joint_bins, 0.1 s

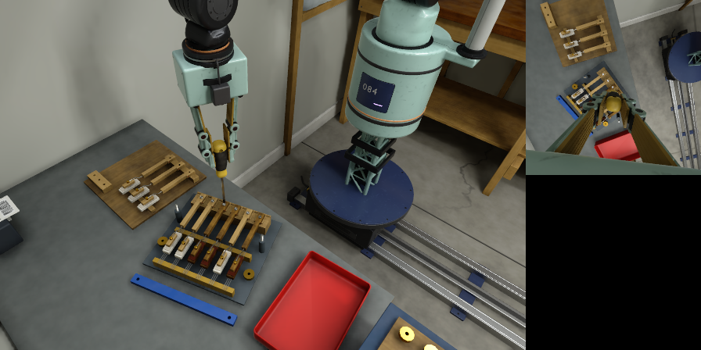R joints 4 40 100 0 40 111, 815 -48 234, 0 0 -100, -91 42 0, 31. Torso joints 148. Base. Camera 1207 422 785, -53 -46 -72, -66 75 1

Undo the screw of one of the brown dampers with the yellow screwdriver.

128 128 128 128 128 128 31 128 128 128 128
